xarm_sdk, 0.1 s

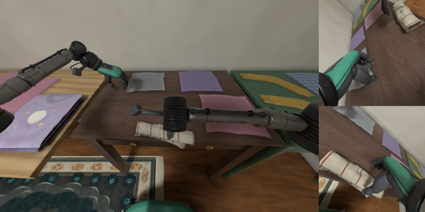R 433 -42 828, 0 -1 -100, 99 -15 0, 86, tips 15 -4 125, 22 97 125, 4 98 125, -12 98 122, -27 96 107. L 643 229 866, 15 -1 -99, -14 99 -3, 29, tips 15 -25 124, 21 -69 126, 4 -69 125, -13 -69 122, -28 -72 109. Base. Head 3 32. Camera 182 -19 1196, 70 6 -71, 5 -100 -3
right.set_servo_cartesian([433.5, -42.2, 827.6, -179.9, 0.8, 81.2])
right.set_gripper_position(760)
right.move_thumb(15.2, -3.7, 124.6)
right.move_index(21.5, 96.6, 125.5)
right.move_middle(3.7, 97.6, 125.2)
right.move_ring(-12.3, 97.8, 121.9)
right.move_little(-27.1, 95.9, 106.6)
left.set_servo_cartesian([643.5, 228.8, 865.8, -178.5, 8.3, -172.0])
left.set_gripper_position(260)
left.move_thumb(14.9, -24.6, 124.4)
left.move_index(21.2, -68.7, 125.5)
left.move_middle(3.8, -69.1, 125.4)
left.move_ring(-12.7, -69.3, 122.1)
left.move_little(-27.9, -71.6, 109.1)
base.move(0.0, 0.0, 0.0)
head.move(3.0, 31.9)

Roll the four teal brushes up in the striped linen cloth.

right.set_servo_cartesian([431.8, -42.7, 806.3, -180.4, 0.6, 80.7])
right.move_thumb(15.3, -3.6, 124.6)
right.move_index(21.5, 96.8, 125.4)
right.move_middle(3.7, 97.8, 125.1)
right.move_ring(-12.2, 98.0, 121.8)
right.move_little(-27.4, 98.0, 106.2)
left.set_servo_cartesian([643.6, 228.5, 866.3, -178.5, 8.3, -172.0])
left.set_gripper_position(261)
left.move_thumb(15.0, -24.3, 124.4)
left.move_index(21.1, -69.3, 125.5)
left.move_middle(3.8, -69.2, 125.4)
left.move_ring(-12.6, -69.4, 122.1)
left.move_little(-27.8, -71.8, 109.1)
base.move(-0.1, 0.2, 0.0)
